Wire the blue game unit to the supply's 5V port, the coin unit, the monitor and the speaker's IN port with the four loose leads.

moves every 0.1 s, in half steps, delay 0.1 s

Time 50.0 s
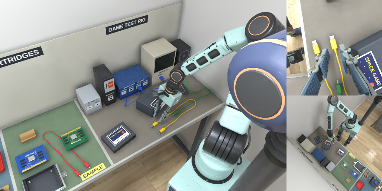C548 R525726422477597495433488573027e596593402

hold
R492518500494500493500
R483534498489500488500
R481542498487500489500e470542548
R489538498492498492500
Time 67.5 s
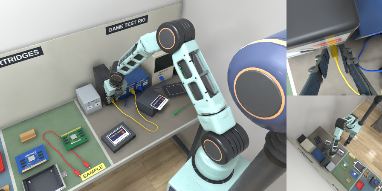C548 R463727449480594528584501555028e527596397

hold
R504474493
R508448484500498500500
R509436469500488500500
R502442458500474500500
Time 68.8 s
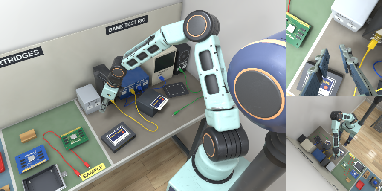C548 R456713422466594503512501599028e547592404

R474502442500436500500e511550545
R474500442498434500500
R476500444498436500500
R476502442498436500500
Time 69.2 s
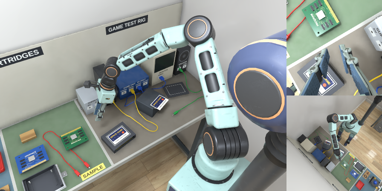C548 R450713410469594487463501593028e549602413

R476502442500436500500
R476500442500434500503
R476500442500436500500
R476500442498436500500e452550507
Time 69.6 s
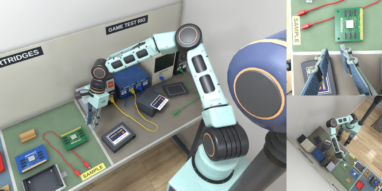C548 R445713397479594474423501564031e543613418

R476500444498436500500e447548500
R476500444500436500500e440542490
R476500442500436500500
R478500443500436500500
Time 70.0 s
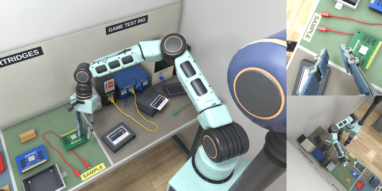C548 R440713384494594466402501520031e531623418

R477500446500436502500
R476498444499436502500
R476500444500436500500
R476500444500436500500
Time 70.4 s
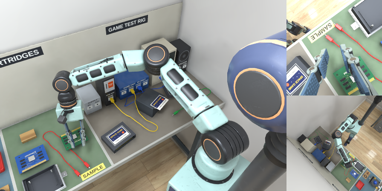C548 R435713372510594467404500472031e515630411

R476500444500436500500
R477504448500440502500e439526443
R483528457500452502500
R493554469500468500500
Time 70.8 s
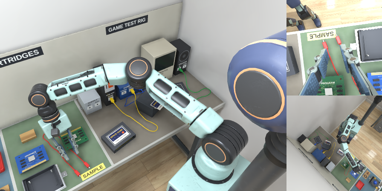C548 R430714360523594475427500431031e500635398

R498558484500484500500
R501548494
R504526499
R502508500
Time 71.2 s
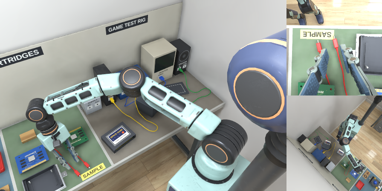C548 R429726357527594478435500424031e495642393

hold
hold
R506518490
R512538481500502500500
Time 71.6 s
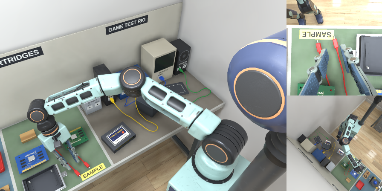C548 R430726356526594478435500424031e495642394

R514544482
R510536489498502500500
R506532492e501522506
R501528498e501522504
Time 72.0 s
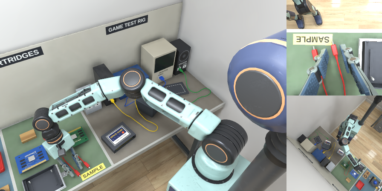C548 R432735353526594477434500425031e495645394

R500516500
R500504500
hold
R500500500502500500469
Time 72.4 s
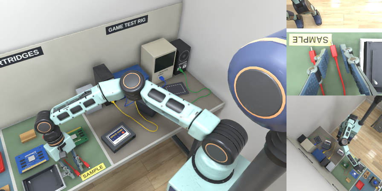C548 R432738353526594477434500425031e495648395

hold
hold
hold
hold
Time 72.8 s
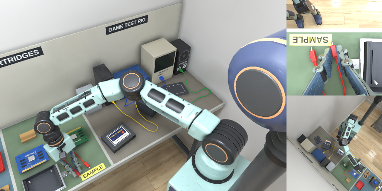C548 R432738353526594478434500425013e495648395

hold
hold
hold
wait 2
R500476500
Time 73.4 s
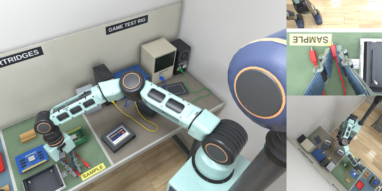C548 R432738353526594478434500425012e495648395

R500450500500502500500
R497436505500506500500
R490434511498514500500
R477438524500532500500
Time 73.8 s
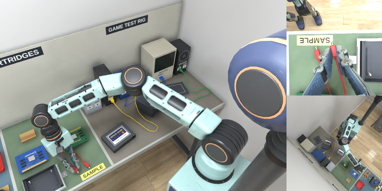C548 R432727353525594477431500427012e496642395

R465440535500548500500e516482515
R459440543500558500500e518482516
R456438548500564500500
R454438548500564500500
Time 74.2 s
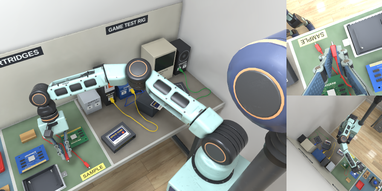C548 R424713362514594469409500458012e500637398

R458444549500564500500
R463456552500566500500
R472468554500564500500
R479482558500566500500
